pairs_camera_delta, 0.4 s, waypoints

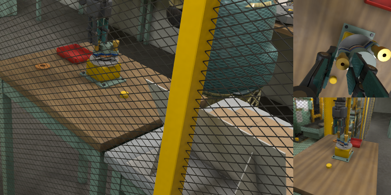R -184 -221 1565, -12 88 46, 69 -26 67, 31. Camera 726, 12 -88 -46

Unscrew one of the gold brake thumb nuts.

position x=+0 y=+0 z=+0 rotation rx=+0.8 ry=-4.1 rz=-1.8 grip=-31
